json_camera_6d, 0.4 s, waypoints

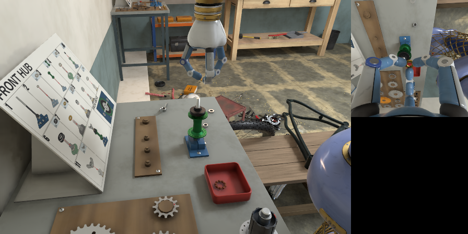R 74 -94 641, 2 84 54, 91 22 -37, 15, tips 0 -16 133, 13 8 132, -14 8 132. Base. Camera 451, -1 -85 -53
{"arm": {"position": [0.074, -0.094, 0.641], "rotation": [0.424, -0.493, 0.760, 0.905, 0.216, -0.365], "gripper": 0.015, "thumb": [0.000, -0.016, 0.133], "index": [0.013, 0.008, 0.132], "middle": [-0.014, 0.008, 0.132]}, "base": [0.000, 0.000, 0.000]}

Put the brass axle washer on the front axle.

{"arm": {"position": [0.058, -0.058, 0.631], "rotation": [0.414, -0.488, 0.768, 0.910, 0.209, -0.358], "gripper": 0.000, "thumb": [0.000, -0.012, 0.131], "index": [0.009, 0.006, 0.130], "middle": [-0.010, 0.005, 0.130]}, "base": [0.000, 0.000, 0.000]}
